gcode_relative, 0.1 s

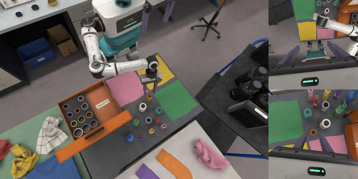R 558 -115 955, 31 -14 -94, -39 -92 0, 56. L 373 -9 1338, 0 0 -100, 0 -100 0, 128. Base. Camera 758 -439 1849, -29 26 -92, 58 81 5

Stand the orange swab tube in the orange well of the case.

T1 G91 G1 X3.2 Y-0.5 Z-9.0
